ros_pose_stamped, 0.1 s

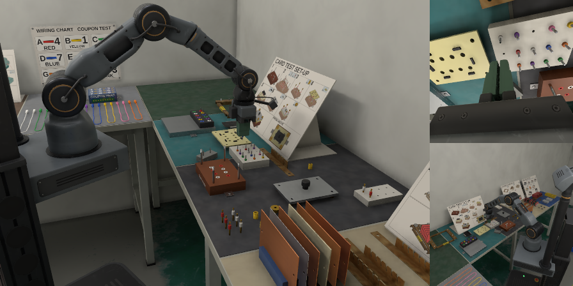R 549 -234 81, 0 1 -100, -45 -89 -1, 2. Base. Camera -333 -1030 557, 63 67 -40, 73 -69 -1
pose: {position: {x: 0.5487, y: -0.2336, z: 0.0811}, orientation: {x: -0.973, y: 0.231, z: -0.001, w: 0.003}}
gripper: {position: 0.0017}
base: {forward: 0.0000, left: 0.0000, turn_left: 0.000}

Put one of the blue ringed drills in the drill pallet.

pose: {position: {x: 0.5601, y: -0.2006, z: 0.1031}, orientation: {x: -0.973, y: 0.231, z: 0.000, w: 0.003}}
gripper: {position: 0.0000}
base: {forward: 0.0001, left: 0.0000, turn_left: 0.000}
